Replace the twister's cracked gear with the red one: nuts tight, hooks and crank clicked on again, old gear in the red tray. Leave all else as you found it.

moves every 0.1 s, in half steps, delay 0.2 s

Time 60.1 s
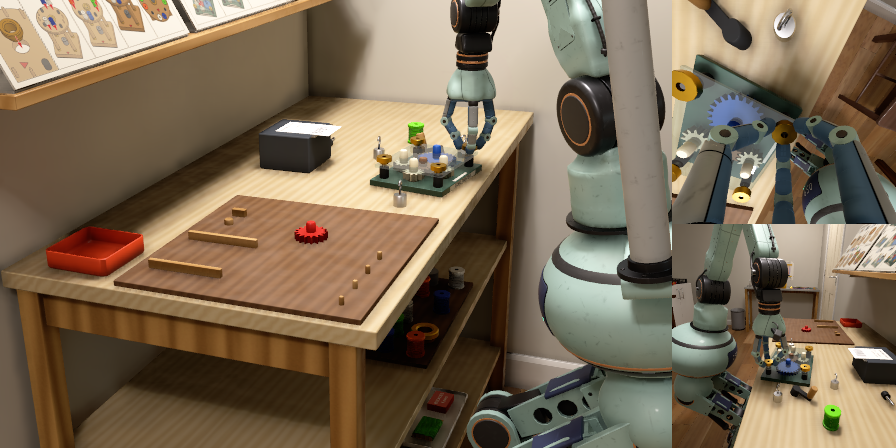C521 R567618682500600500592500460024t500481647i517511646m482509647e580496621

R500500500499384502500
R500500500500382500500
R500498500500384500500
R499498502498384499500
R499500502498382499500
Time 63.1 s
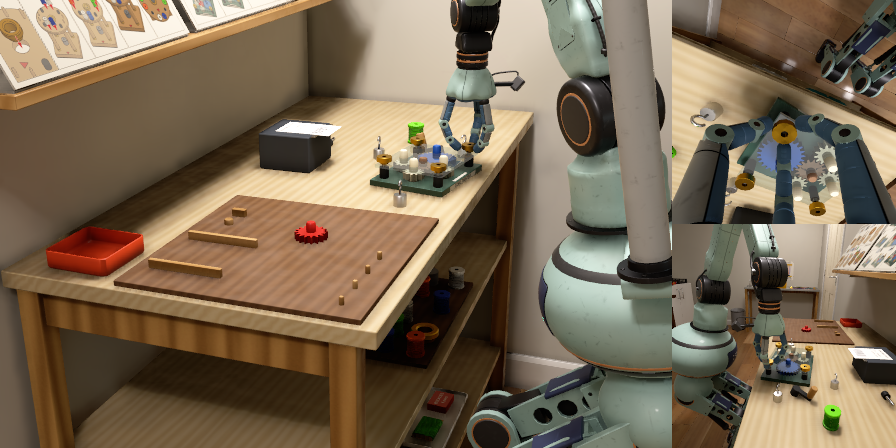C521 R567618682500600500449500414032t500476647i521512647m479512647e580496620

R500500500500618500500
R500500500500618500500
R500500500501618498500
R500500500501618498500
R500500500502618501500
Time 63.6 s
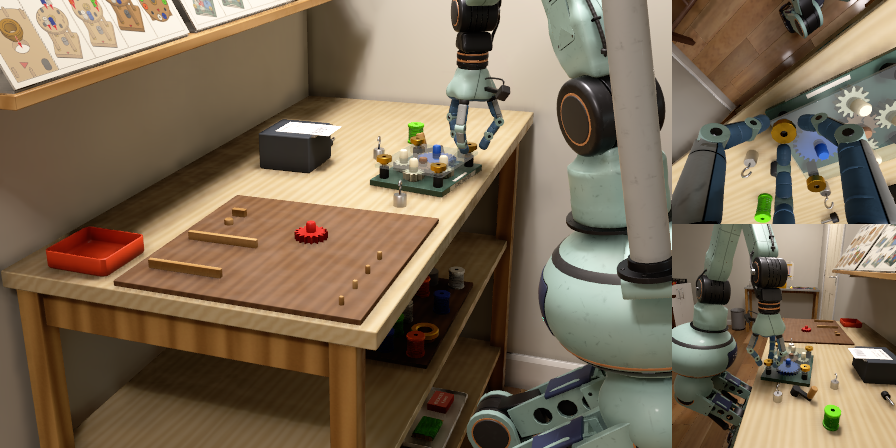C521 R567618682500600500400500504037t500473647i523513647m477513647e580496620

R500500500502616501500
R500500500500618500500
R500500500500616500500
R500500500500618500500
R500500500500616500500
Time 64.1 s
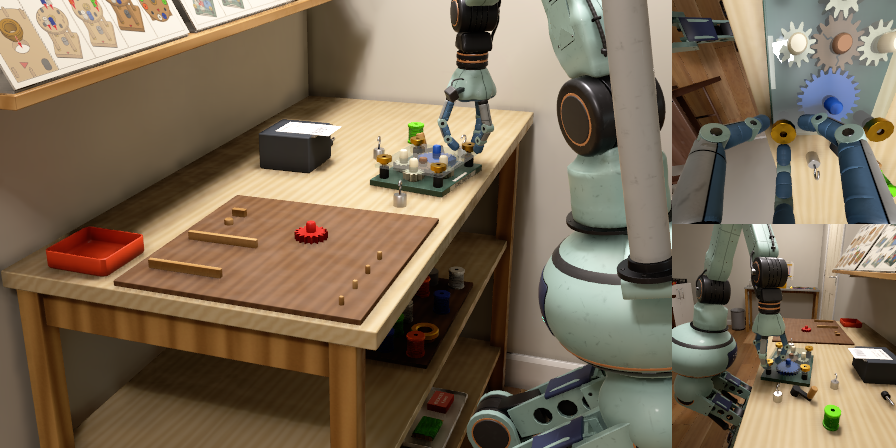C521 R567618682500600500461500592037t500473647i523513647m477513647e580496620

R500500500500616500500
R500500500502616501500
R500500500503618499500
R500500500501618498500
R500500500500616500500
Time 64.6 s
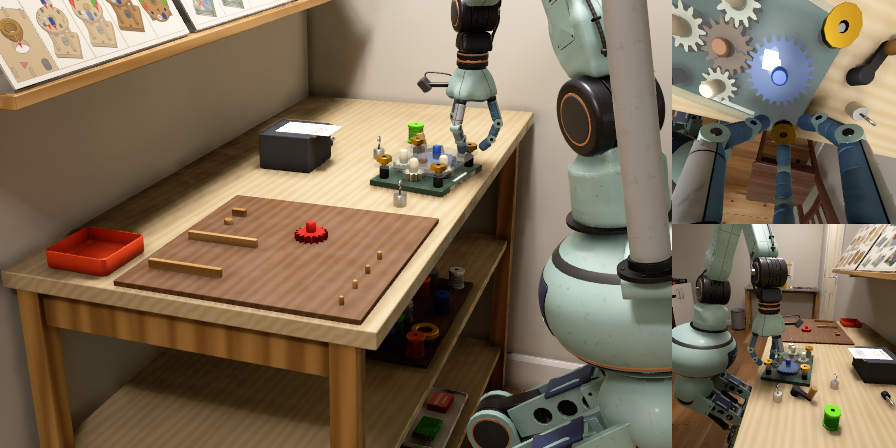C521 R567618682500600500566500575037t500473647i523513647m477513647e580496620

R500500500500618500500
R501500498500616500500
R500500500502616501500
R500500500503616499500
R500500500501616498500
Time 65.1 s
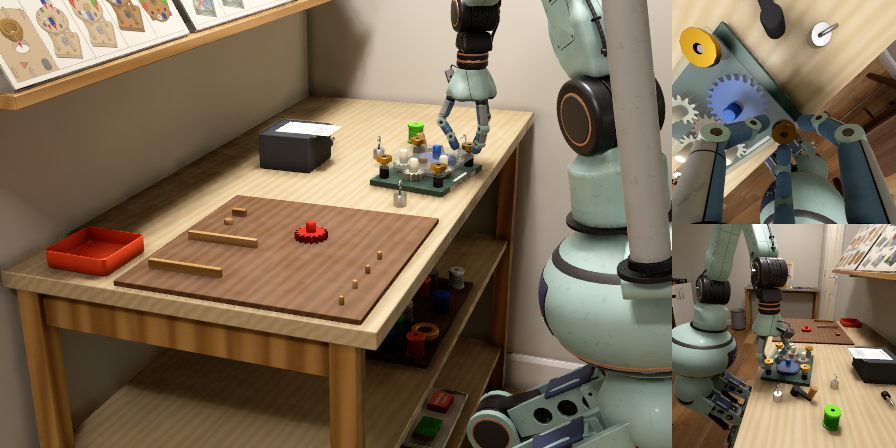C521 R567618682500600500597500474037t500473647i523513647m477513647e580496620

R500500500500608500500
R500500500500568500500
hold
hold
hold
